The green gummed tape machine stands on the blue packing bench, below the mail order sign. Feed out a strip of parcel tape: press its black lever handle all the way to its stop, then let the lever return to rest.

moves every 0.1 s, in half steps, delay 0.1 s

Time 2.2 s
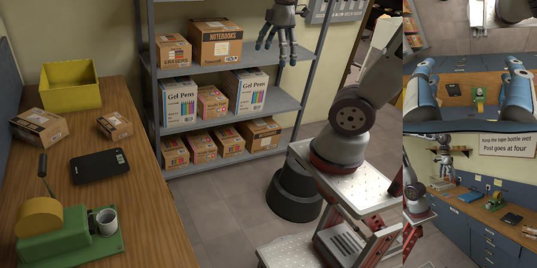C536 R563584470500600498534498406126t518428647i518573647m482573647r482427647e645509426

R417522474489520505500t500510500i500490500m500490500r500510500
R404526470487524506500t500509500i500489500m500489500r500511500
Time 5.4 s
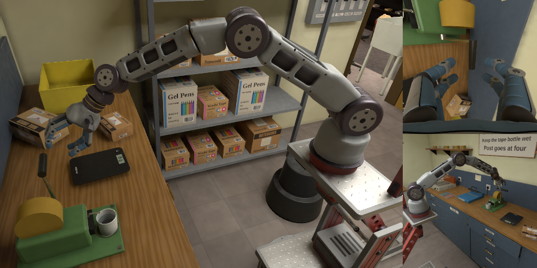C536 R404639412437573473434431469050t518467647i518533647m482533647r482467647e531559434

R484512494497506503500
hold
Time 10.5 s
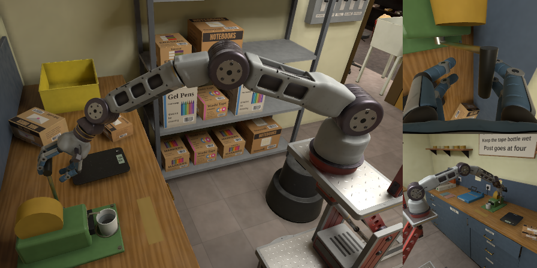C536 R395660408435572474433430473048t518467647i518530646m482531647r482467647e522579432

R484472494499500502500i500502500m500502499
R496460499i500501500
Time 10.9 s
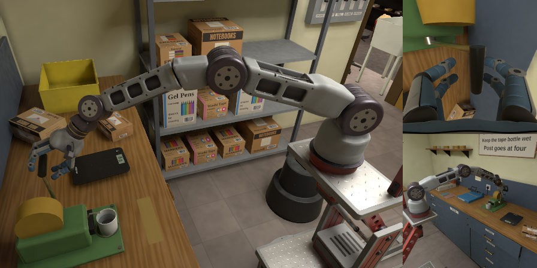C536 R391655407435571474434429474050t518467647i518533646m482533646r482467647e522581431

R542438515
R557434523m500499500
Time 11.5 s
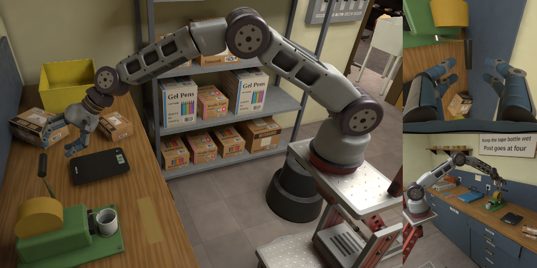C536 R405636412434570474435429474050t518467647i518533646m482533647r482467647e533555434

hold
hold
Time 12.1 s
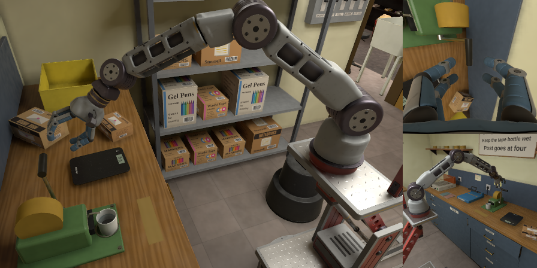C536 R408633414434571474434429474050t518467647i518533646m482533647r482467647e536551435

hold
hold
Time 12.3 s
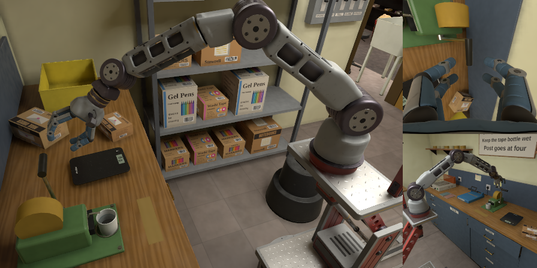C536 R408633414434571474434429474050t518467647i518533646m482533647r482467647e536551435

hold
hold
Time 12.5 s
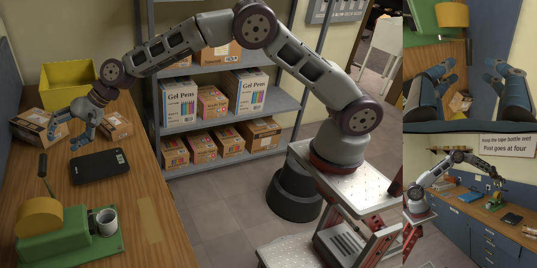C536 R408633414434571474434429474050t518467647i518533646m482533647r482467647e536551435

done
